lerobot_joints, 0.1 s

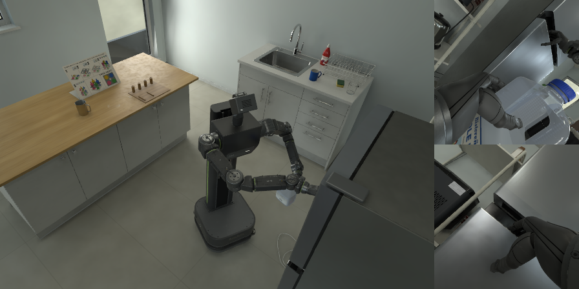R joints 85 -1 -79 65 4 -30 74, 684 199 1129, 65 47 -60, 49 35 80, 65, tips 13 3 106, 17 79 106, 4 81 105, -10 81 102, -23 82 89. L joints -39 52 3 106 -1 35 131, 370 280 849, 28 -96 0, -96 -28 0, 62, tips 13 -2 105, 17 -76 106, 2 -76 105, -12 -77 102, -24 -76 91. Torso joints 688. Base. Camera 1249 -734 2287, -67 34 -66, 42 90 4
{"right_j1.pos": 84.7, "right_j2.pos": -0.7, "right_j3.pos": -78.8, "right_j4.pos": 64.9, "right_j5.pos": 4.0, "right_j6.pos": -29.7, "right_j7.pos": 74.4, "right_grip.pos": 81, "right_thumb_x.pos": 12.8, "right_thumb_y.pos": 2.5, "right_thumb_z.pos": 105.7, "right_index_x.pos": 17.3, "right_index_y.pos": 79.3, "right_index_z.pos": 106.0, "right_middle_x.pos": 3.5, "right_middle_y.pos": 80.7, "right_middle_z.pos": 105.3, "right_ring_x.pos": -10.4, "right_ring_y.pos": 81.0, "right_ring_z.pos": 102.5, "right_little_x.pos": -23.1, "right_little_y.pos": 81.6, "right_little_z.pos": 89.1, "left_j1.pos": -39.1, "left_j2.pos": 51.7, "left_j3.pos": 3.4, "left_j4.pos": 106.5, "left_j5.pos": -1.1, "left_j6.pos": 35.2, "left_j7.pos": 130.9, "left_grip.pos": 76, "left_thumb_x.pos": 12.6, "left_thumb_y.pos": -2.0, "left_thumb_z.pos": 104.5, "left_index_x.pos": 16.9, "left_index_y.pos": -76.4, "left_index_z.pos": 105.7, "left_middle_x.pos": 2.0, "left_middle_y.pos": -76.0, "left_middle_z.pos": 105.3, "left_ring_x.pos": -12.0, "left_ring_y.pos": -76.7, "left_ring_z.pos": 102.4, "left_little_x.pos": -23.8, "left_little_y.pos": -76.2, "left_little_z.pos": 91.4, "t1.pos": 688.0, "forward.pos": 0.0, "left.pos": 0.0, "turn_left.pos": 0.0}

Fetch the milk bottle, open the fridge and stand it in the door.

{"right_j1.pos": 87.9, "right_j2.pos": -0.6, "right_j3.pos": -82.1, "right_j4.pos": 64.2, "right_j5.pos": 12.9, "right_j6.pos": -30.4, "right_j7.pos": 71.1, "right_grip.pos": 62, "right_thumb_x.pos": 12.8, "right_thumb_y.pos": 9.8, "right_thumb_z.pos": 105.2, "right_index_x.pos": 17.3, "right_index_y.pos": 74.5, "right_index_z.pos": 106.0, "right_middle_x.pos": 3.5, "right_middle_y.pos": 76.4, "right_middle_z.pos": 105.3, "right_ring_x.pos": -10.4, "right_ring_y.pos": 77.3, "right_ring_z.pos": 102.5, "right_little_x.pos": -23.4, "right_little_y.pos": 79.2, "right_little_z.pos": 89.8, "left_j1.pos": -39.5, "left_j2.pos": 52.0, "left_j3.pos": 3.6, "left_j4.pos": 106.8, "left_j5.pos": -0.9, "left_j6.pos": 35.0, "left_j7.pos": 131.2, "left_grip.pos": 58, "left_thumb_x.pos": 20.5, "left_thumb_y.pos": -44.0, "left_thumb_z.pos": 95.6, "left_index_x.pos": 17.1, "left_index_y.pos": -56.8, "left_index_z.pos": 104.8, "left_middle_x.pos": 3.4, "left_middle_y.pos": -64.0, "left_middle_z.pos": 104.0, "left_ring_x.pos": -12.1, "left_ring_y.pos": -71.4, "left_ring_z.pos": 102.6, "left_little_x.pos": -23.6, "left_little_y.pos": -72.8, "left_little_z.pos": 92.5, "t1.pos": 688.3, "forward.pos": 0.0, "left.pos": 0.2, "turn_left.pos": 0.0}
